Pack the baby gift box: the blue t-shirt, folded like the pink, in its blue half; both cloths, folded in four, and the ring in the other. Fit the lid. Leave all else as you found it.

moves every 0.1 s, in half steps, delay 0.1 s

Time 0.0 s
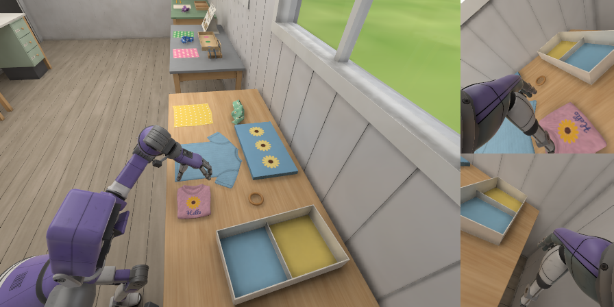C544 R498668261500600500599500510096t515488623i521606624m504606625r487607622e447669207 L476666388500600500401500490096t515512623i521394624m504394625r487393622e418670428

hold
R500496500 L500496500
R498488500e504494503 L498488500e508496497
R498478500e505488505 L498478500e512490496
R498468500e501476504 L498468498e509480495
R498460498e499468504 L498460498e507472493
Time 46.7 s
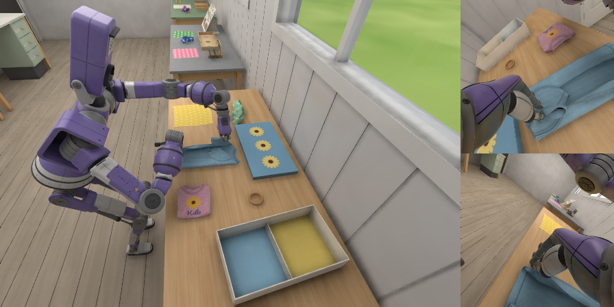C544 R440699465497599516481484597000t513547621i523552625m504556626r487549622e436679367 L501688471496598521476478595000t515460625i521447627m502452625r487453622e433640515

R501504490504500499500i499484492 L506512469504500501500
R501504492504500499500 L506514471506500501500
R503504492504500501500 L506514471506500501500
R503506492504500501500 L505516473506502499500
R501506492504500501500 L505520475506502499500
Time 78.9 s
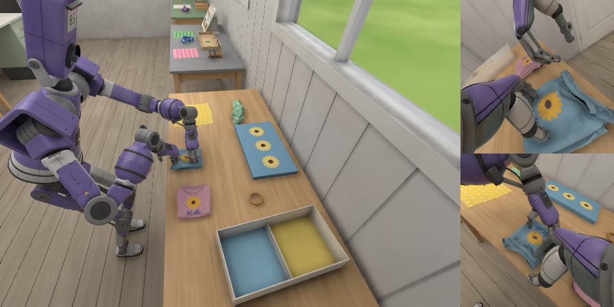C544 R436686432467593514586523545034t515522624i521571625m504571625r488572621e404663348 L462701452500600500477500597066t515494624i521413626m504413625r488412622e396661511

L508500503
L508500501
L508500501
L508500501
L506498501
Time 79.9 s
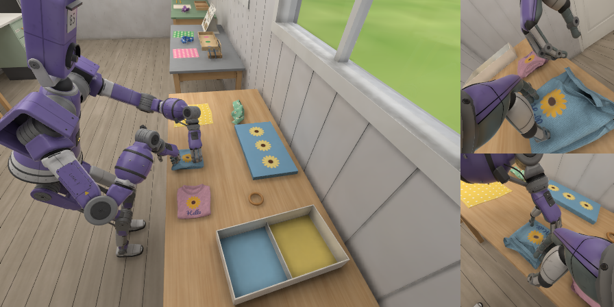C544 R436686432467593514586523545034t515522624i521571625m504571625r488572621e404663348 L465701453500600500477500597066t515494624i521413626m504413625r488412622e398660510

hold
hold
hold
hold
hold
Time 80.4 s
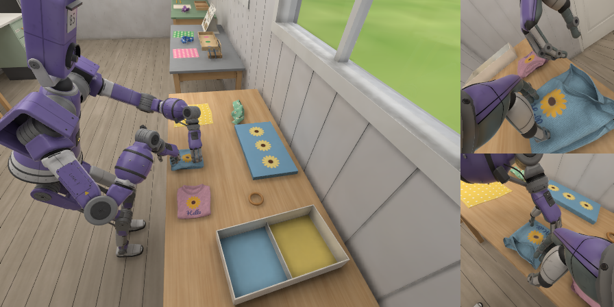C544 R436686432467593514586523545034t515522624i521571625m504571625r488572621e404663348 L465701453500600500477500597066t515494624i521413626m504413625r488412622e398660510

hold
hold
hold
hold
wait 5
L502502502496500499500
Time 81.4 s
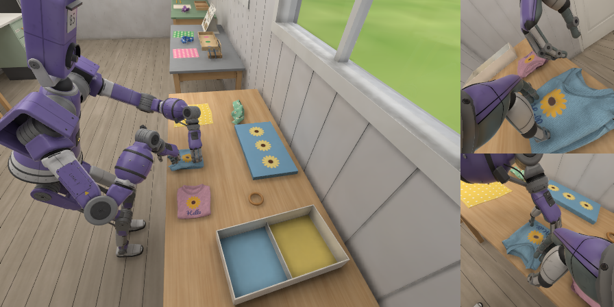C544 R436686432467593514586523545034t515522624i521571625m504571625r488572621e404663348 L465701453500600500477500597066t515494624i521413626m504413625r488412622e398660510

L503504504492500497500
L504504503494500499500
L506502501
L508500501
L506500503
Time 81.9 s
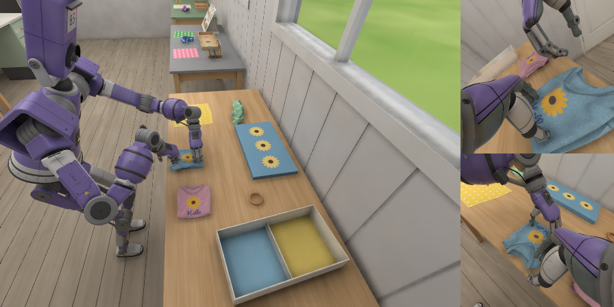C544 R436686432467593514586523545034t515522624i521571625m504571625r488572621e404663348 L466702454501600496477504597066t515494624i521413626m504413625r488412622e397660510

L506500503
L506500503
L506500501
L506500501
L506500501
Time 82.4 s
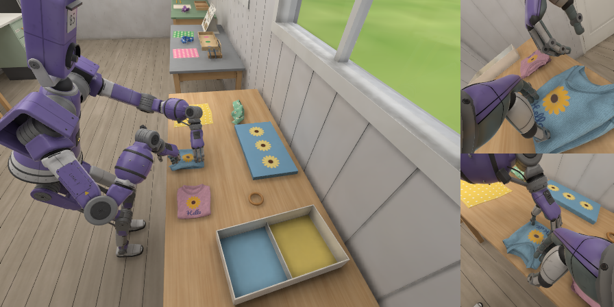C544 R436686432467593514586523545034t515522624i521571625m504571625r488572621e404663348 L468702454501600496477504597066t515494624i521413626m504413625r488412622e398660509

L506500503
L506500503
L506500503
hold
hold
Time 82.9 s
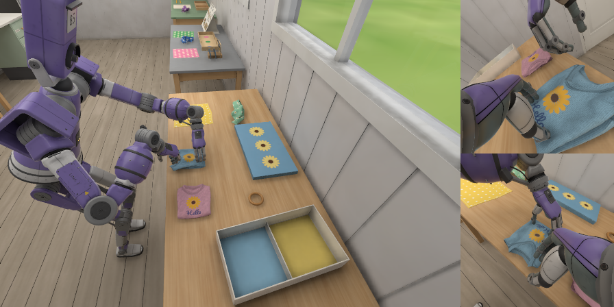C544 R436686432467593514586523545034t515522624i521571625m504571625r488572621e404663348 L470702455501600496477504597066t515494624i521413626m504413625r488412622e399659508

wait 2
L500494500
L502486498502498500500
L504474499506498501500
L508472499506498503500
L522480501504498501500
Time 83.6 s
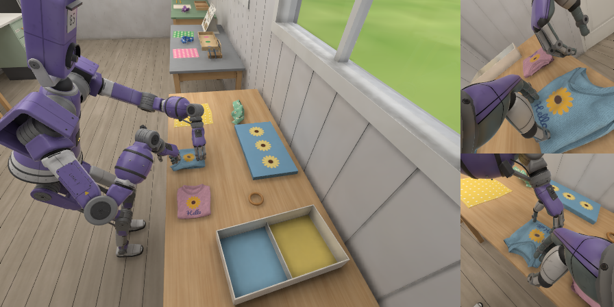C544 R436686432467593514586523545034t515522624i521571625m504571625r488572621e404663348 L470698455500600499476501597066t515494624i521413626m504413625r488412622e400657508

L535494506502496500500
L541500507
L541502507500498500500
L537510507
L529522506
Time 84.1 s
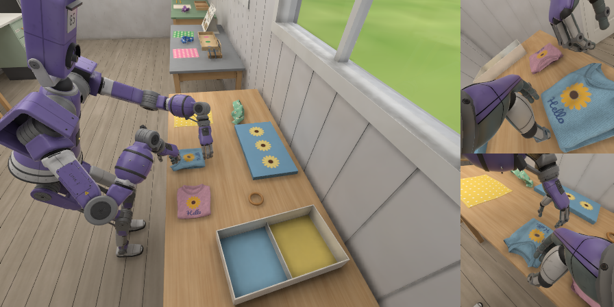C544 R436686432467593514586523545034t515522624i521571625m504571625r488572621e404663348 L480697456500600500474500597066t515494624i521413626m504413625r488412622e406651503

L517532504
L506534501
L498530500
L496520499
L494510499
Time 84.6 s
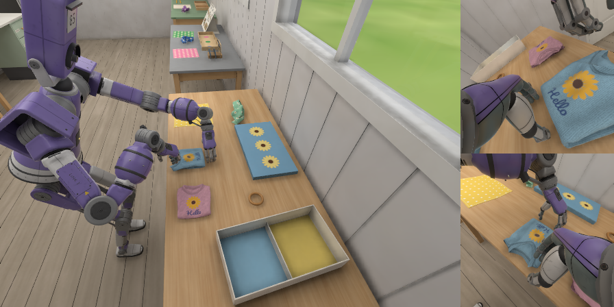C544 R436686432467593514586523545034t515522624i521571625m504571625r488572621e404663348 L482704457500600500474500597066t515494624i521413626m504413625r488412622e409650497

L494504499
L492500499
L488500498
L485500496
L483500496
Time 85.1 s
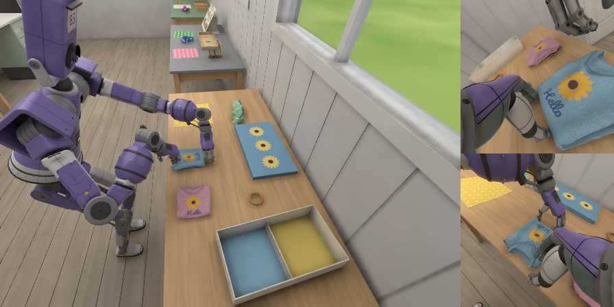C544 R436686432467593514586523545034t515522624i521571625m504571625r488572621e404663348 L480705456500600500474500597066t515494624i521413626m504413625r488412622e407652499

L479500497
L479500497
L479500497
L479500495
L479500495e486508520
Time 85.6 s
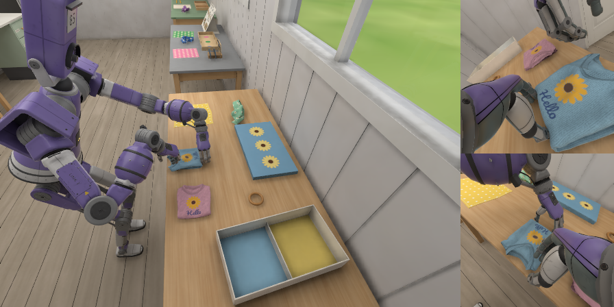C544 R436686432467593514586523545034t515522624i521571625m504571625r488572621e404663348 L475705455500600500474500597066t515494624i521413626m504413625r488412622e403656503

L479502497
L479500497
L479500497
L479500495
L479500497
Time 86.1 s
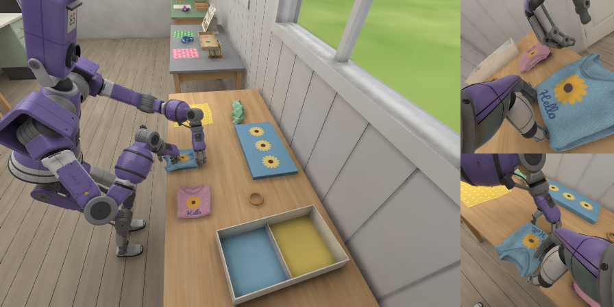C544 R436686432467593514586523545034t515522624i521571625m504571625r488572621e404663348 L469705454500600500474500597066t515494624i521413626m504413625r488412622e399659507

L479500497
L479500495
L479502495
L481500496
L484500498
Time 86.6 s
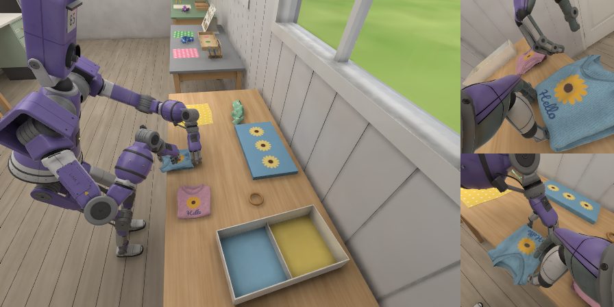C544 R436686432467593514586523545034t515522624i521571625m504571625r488572621e404663348 L464705453500600500474500597066t515494624i521413626m504413625r488412622e396662510

L488500498
L492500497
L494500499
hold
L498500500
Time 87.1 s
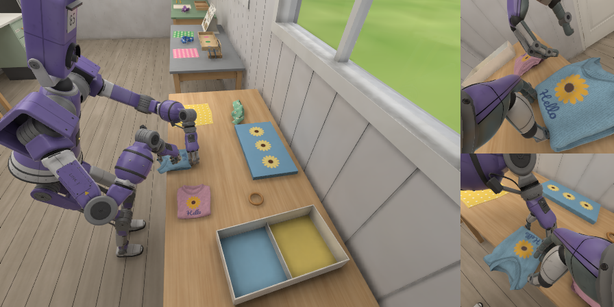C544 R436686432467593514586523545034t515522624i521571625m504571625r488572621e404663348 L461705453500600500474500597066t515494624i521413626m504413625r488412622e394663512

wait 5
L496500499
L492500497
L488502498
L488500498
L490500497
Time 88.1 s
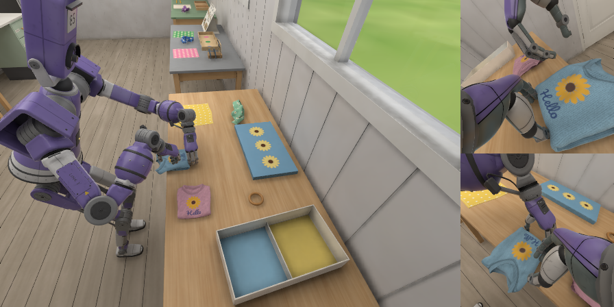C544 R436686432467593514586523545034t515522624i521571625m504571625r488572621e404663348 L459705452500600500474500597066t515494624i521413626m504413625r488412622e393664513

L490500499
L490502499
L490500499
hold
L498500498
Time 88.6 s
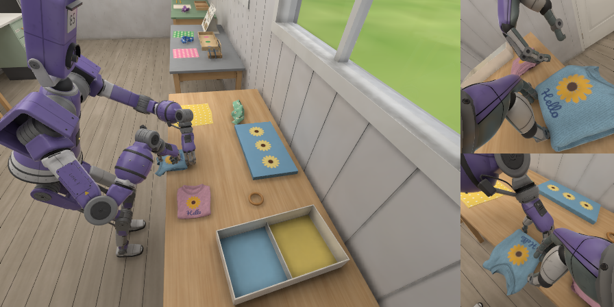C544 R436686432467593514586523545034t515522624i521571625m504571625r488572621e404663348 L457705452500600500474500597066t515494624i521413626m504413625r488412622e391665514

hold
hold
hold
hold
hold
